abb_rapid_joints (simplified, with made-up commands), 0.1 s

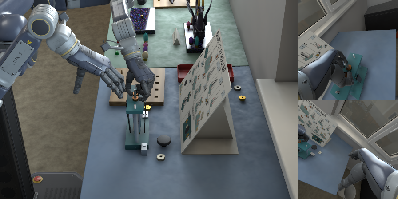R joints 93 93 -40 91 95 -103 1, 361 -471 386, 0 0 -100, 100 0 0, 96, tips 15 -12 123, 21 106 124, 4 106 125, -13 107 122, -28 104 102. L joints 1 89 -90 83 73 -53 48, 441 -192 164, -17 -18 -97, -72 70 -1, 18, tips 16 -23 106, 17 -68 108, 6 -43 73, -10 -41 64, -21 -39 59. Torso joints 545. Base. Camera 531 -1569 1100, -3 83 -56, 100 1 -3
T_ROB_R: MoveAbsJ [93.2,93.3,-40.1,90.5,94.8,-102.7,1.0], v10, fine, tool0;
T_ROB_R: g_MoveTo 96.0;
T_ROB_R: Set_thumb [14.9,-12.0,123.1];
T_ROB_R: Set_index [21.1,105.6,124.2];
T_ROB_R: Set_middle [3.9,106.3,125.3];
T_ROB_R: Set_ring [-12.5,106.7,121.6];
T_ROB_R: Set_little [-28.1,104.4,102.2];
T_ROB_L: MoveAbsJ [1.4,88.9,-89.6,83.2,73.3,-53.0,47.6], v10, fine, tool0;
T_ROB_L: g_MoveTo 17.5;
T_ROB_L: Set_thumb [16.4,-23.2,106.1];
T_ROB_L: Set_index [17.1,-68.1,107.7];
T_ROB_L: Set_middle [6.4,-43.3,73.4];
T_ROB_L: Set_ring [-9.8,-41.2,63.9];
T_ROB_L: Set_little [-21.1,-39.1,59.5];
Set_torso [545.0];
Set_base [0.0,0.0,0.0];

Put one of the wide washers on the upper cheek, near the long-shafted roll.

T_ROB_R: MoveAbsJ [93.4,92.9,-40.2,90.9,94.7,-102.6,1.1], v20, fine, tool0;
T_ROB_L: MoveAbsJ [2.8,91.0,-88.6,84.1,75.5,-54.2,46.4], v150, fine, tool0;
T_ROB_L: g_MoveTo 9.9;
T_ROB_L: Set_thumb [17.4,-29.2,105.1];
T_ROB_L: Set_index [18.1,-63.1,105.7];
T_ROB_L: Set_middle [6.4,-43.3,70.4];
T_ROB_L: Set_ring [-9.8,-41.2,61.9];
T_ROB_L: Set_little [-20.5,-39.1,57.9];
Set_torso [547.5];
